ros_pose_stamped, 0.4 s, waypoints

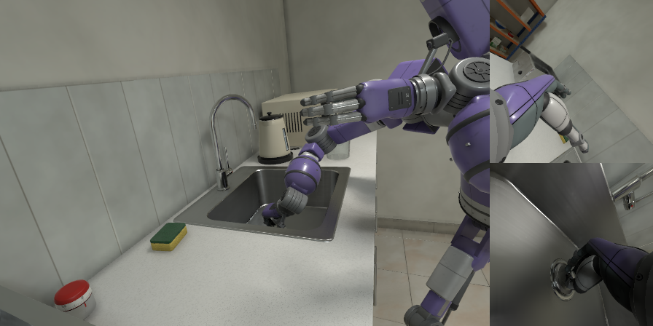R 429 -447 23, -25 -30 -92, 46 -87 16, 13, tips 13 34 123, 24 60 125, 5 65 126, -10 43 55. L 469 -39 514, 46 -88 -9, -89 -46 -5, 96, tips 15 12 123, 21 -106 124, 4 -106 125, -13 -107 122. Camera 771 390 573, -28 -91 -29, -93 33 -14
right_pose: {position: {x: 0.4295, y: -0.4468, z: 0.0228}, orientation: {x: 0.955, y: 0.221, z: -0.158, w: 0.120}}
right_gripper: {position: 0.0134}
right_thumb: {thumb_x: 0.0129, thumb_y: 0.0341, thumb_z: 0.1234}
right_index: {index_x: 0.0240, index_y: 0.0604, index_z: 0.1251}
right_middle: {middle_x: 0.0052, middle_y: 0.0646, middle_z: 0.1261}
right_ring: {ring_x: -0.0099, ring_y: 0.0429, ring_z: 0.0552}
left_pose: {position: {x: 0.4694, y: -0.0391, z: 0.5137}, orientation: {x: 0.621, y: -0.399, z: 0.587, w: 0.333}}
left_gripper: {position: 0.0960}
left_thumb: {thumb_x: 0.0150, thumb_y: 0.0120, thumb_z: 0.1231}
left_index: {index_x: 0.0211, index_y: -0.1056, index_z: 0.1242}
left_middle: {middle_x: 0.0039, middle_y: -0.1062, middle_z: 0.1253}
left_ring: {ring_x: -0.0126, ring_y: -0.1069, ring_z: 0.1215}

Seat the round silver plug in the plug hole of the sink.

right_pose: {position: {x: 0.4284, y: -0.4479, z: 0.0528}, orientation: {x: 0.956, y: 0.222, z: -0.153, w: 0.119}}
right_gripper: {position: 0.0300}
right_thumb: {thumb_x: 0.0135, thumb_y: 0.0235, thumb_z: 0.1240}
right_index: {index_x: 0.0237, index_y: 0.0720, index_z: 0.1252}
right_middle: {middle_x: 0.0059, middle_y: 0.0732, middle_z: 0.1260}
right_ring: {ring_x: -0.0099, ring_y: 0.0419, ring_z: 0.0587}
left_pose: {position: {x: 0.4694, y: -0.0394, z: 0.5141}, orientation: {x: 0.621, y: -0.399, z: 0.587, w: 0.333}}
